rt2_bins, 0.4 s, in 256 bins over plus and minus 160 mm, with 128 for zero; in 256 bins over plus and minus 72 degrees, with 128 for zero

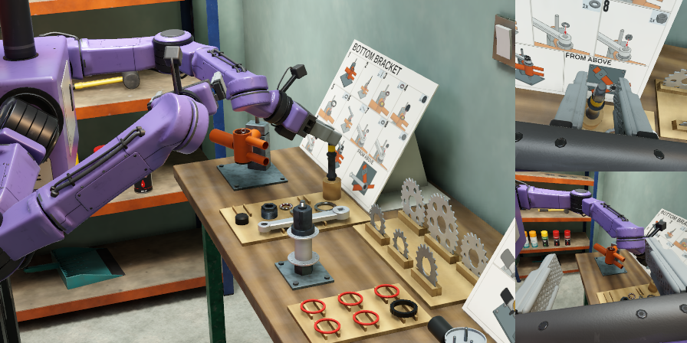R 363 -306 1215, 16 99 -7, 95 -13 29, 94. L 665 -42 1013, 82 14 -55, 16 -99 0, 32. Camera 288 -1708 1645, 12 92 -38, 99 -15 -4

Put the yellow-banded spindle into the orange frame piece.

0 128 128 128 128 128 128 0 128 128 128 128 128 128 255
